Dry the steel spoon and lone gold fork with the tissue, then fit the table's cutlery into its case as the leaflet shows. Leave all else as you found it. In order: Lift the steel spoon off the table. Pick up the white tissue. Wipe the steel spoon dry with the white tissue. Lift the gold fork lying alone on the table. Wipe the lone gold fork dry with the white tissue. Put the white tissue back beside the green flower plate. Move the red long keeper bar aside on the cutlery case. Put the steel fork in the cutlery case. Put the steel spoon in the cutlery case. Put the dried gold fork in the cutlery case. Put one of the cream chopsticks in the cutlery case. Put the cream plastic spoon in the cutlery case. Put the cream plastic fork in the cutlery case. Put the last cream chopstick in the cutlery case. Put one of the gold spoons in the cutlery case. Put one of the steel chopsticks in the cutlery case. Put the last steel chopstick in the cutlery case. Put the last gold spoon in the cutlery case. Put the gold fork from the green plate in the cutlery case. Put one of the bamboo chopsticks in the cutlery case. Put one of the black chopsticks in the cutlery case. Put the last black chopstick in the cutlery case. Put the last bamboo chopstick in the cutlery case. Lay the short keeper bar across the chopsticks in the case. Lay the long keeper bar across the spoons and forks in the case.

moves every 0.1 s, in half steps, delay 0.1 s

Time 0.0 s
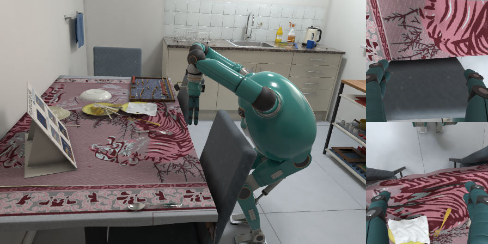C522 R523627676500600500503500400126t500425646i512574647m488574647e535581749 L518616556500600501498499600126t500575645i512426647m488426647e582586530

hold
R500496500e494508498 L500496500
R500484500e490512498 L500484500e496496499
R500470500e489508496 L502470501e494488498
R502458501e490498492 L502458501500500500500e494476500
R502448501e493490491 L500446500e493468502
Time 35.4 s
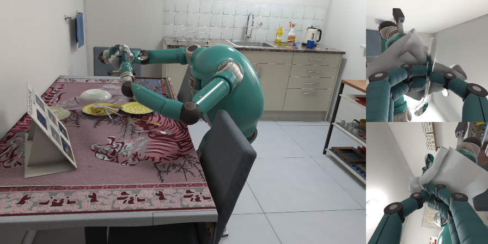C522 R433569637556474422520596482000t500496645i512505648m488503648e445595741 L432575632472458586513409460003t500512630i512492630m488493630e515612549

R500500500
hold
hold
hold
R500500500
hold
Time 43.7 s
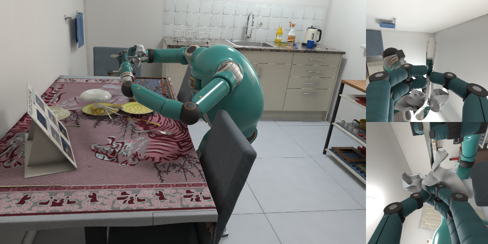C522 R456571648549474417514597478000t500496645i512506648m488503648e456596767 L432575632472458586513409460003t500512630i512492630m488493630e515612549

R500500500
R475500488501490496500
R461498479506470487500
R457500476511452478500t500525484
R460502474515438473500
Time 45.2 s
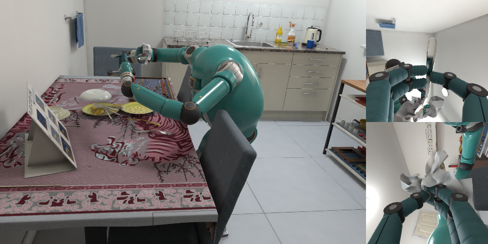C522 R463571652546474415511597476000t500496645i512505648m488503648e460596772 L432575632472458586513409460003t500512630i512493630m488493630e515612550

R501476561e537462548
R483468572e541450549
R478468568
R481476551
R489484528
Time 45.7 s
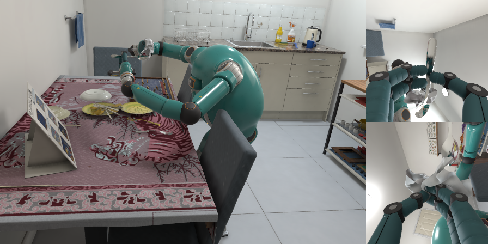C522 R463564668546474415511597476000t500496645i512505648m488503648e470586784 L432575632472458586512409460003t500512630i512493630m488493630e515612550

hold
hold
R500500500
hold
hold
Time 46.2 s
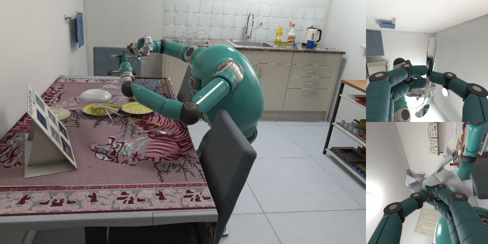C522 R462562672546474415511596476000t500496645i512505648m488503648e472584786 L432575632472458586513409460003t500512630i512493630m488493630e515612549

hold
hold
hold
hold
hold
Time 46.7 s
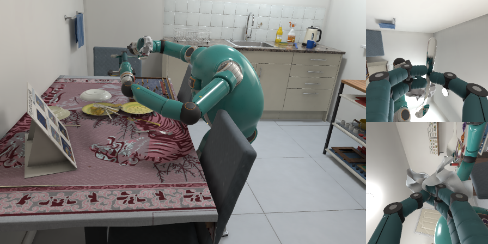C522 R462562672546474415511596476000t500496645i512505648m488503648e472584786 L432575632472458586513409460003t500512630i512493630m488493630e515612550

hold
hold
hold
hold
hold
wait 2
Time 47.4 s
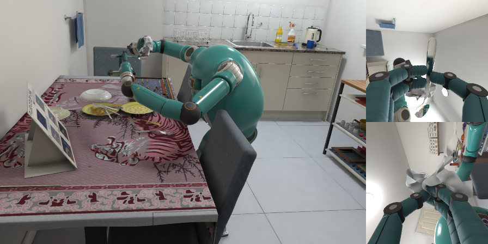C522 R462562672546474415512596476000t500496645i512505648m488503648e472584786 L432575632472458586513409460003t500512630i512493630m488493630e515612550

hold
R496502501 L502502501498502499500
R474508508 L508510502492512499500
R448514519 L515520505482526498500
R412524530 L525536508468544496500
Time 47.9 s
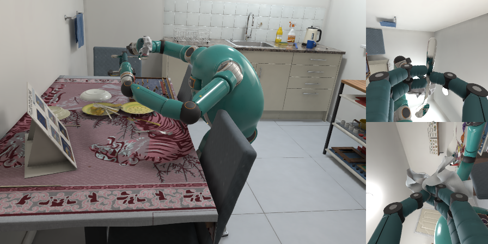C522 R458563673546474415511596476000t500496645i512505648m488503648e471586785 L434576632477461589510408463003t500512630i512493630m488493630e513608549

R385532538 L534550511454560493500
R371538542e459532457 L539556515448568492500
R371538542e456528448 L539554517450568492500i500501500m500503498
R387532537501500498500 L536546514456560492500
R408526531 L530536512464548495500
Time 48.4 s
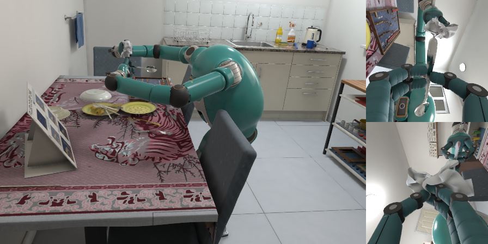C522 R427571683546473416511596476000t500496645i512506648m488503648e460594773 L444590636529499596493400501003t500512630i512493630m488493630e497592560

R436520521 L520528509476534496500
R462510513 L513516506485522499500
R482502505 L507508504492510499500
hold
hold
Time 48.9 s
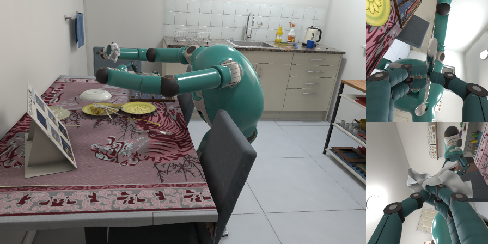C522 R414574687546473416512596476000t500496645i512506648m488503648e456596767 L449595637550513586493402519002t500513630i512493630m488494629e492589568

hold
hold
hold
hold
hold
hold
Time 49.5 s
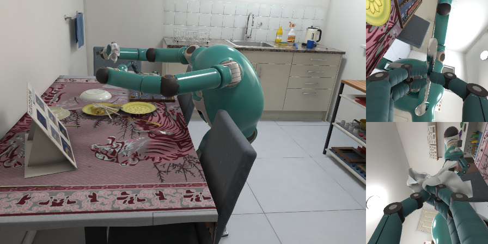C522 R414574687546473415512596476000t500496645i512506648m488503648e456596767 L449595637550514586493402520002t500513630i512493630m488494629e492589568

hold
hold
hold
hold
Lt500495497m500502500
hold
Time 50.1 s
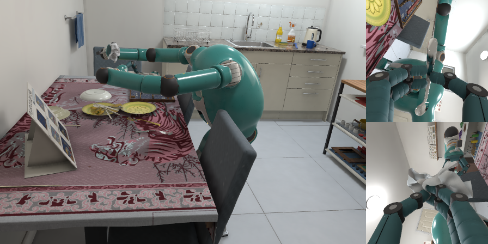C522 R414574687546473415512596476000t500496645i512506648m488503648e456596767 L449595637550514586493402519002t500513630i512493630m488494629e492589568

hold
hold
hold
hold
hold
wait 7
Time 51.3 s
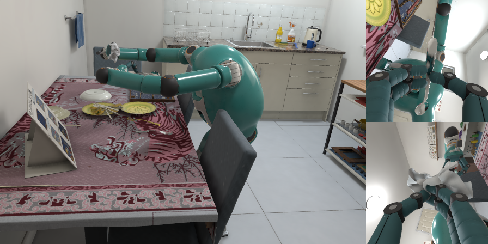C522 R414574687546473415512596476000t500496645i512506648m488503648e456596767 L449596637550514586493402519002t500512630i512492630m488493630e492589568

hold
hold
hold
hold
hold
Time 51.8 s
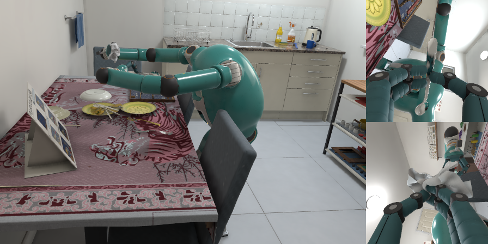C522 R414574687546473415512596476000t500496645i512506648m488503648e456596767 L449596637550514586493402519002t500512630i512492630m488493630e492589568

hold
hold
hold
hold
hold
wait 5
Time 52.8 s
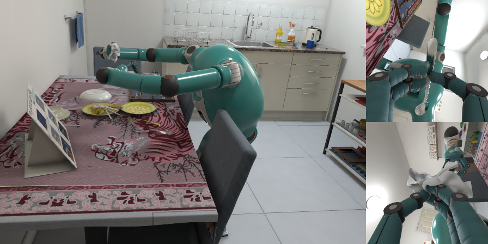C522 R414574687546473415512596476000t500496645i512506648m488503648e456596767 L449596637550514586493402519002t500512630i512492630m488493630e492589568

hold
hold
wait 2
E510507
E536524
E568545
